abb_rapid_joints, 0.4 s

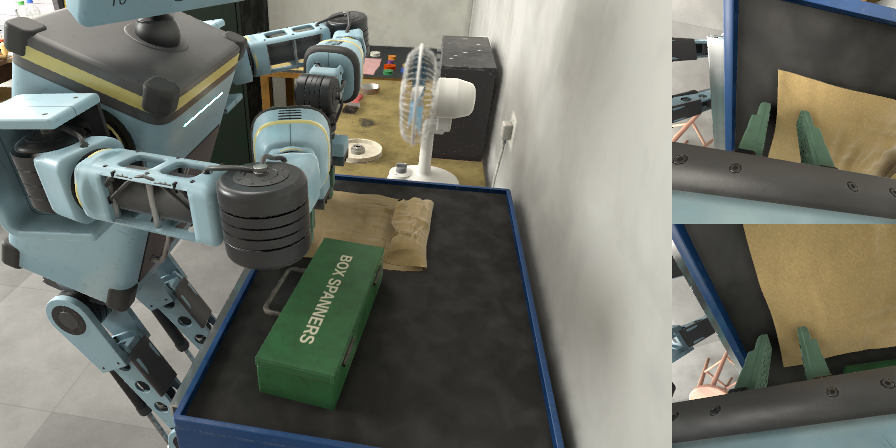R joints 116 22 -94 127 91 -86 18, 321 -45 19, 2 0 -100, 100 -4 2, 31. L joints 120 37 -98 134 93 -83 4, 326 122 22, 1 1 -100, 100 -5 1, 31. Torso joints 450. Base. Camera 531 -815 545, -15 83 -53, 98 18 0
T_ROB_R: MoveAbsJ [115.8,22.1,-94.2,127.3,90.8,-85.6,17.6], vmax, fine, tool0;
T_ROB_R: g_MoveTo 30.6;
T_ROB_L: MoveAbsJ [120.2,36.6,-98.4,134.2,92.7,-83.4,4.2], vmax, fine, tool0;
T_ROB_L: g_MoveTo 30.7;
Set_torso [450.5];
Set_base [0.0,0.0,0.0];

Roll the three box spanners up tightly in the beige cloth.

T_ROB_R: MoveAbsJ [115.6,22.0,-94.2,127.4,90.9,-85.6,17.8], vmax, fine, tool0;
T_ROB_L: MoveAbsJ [120.0,36.5,-98.5,134.1,92.7,-83.4,4.1], vmax, fine, tool0;
Set_base [0.2,0.0,0.0];
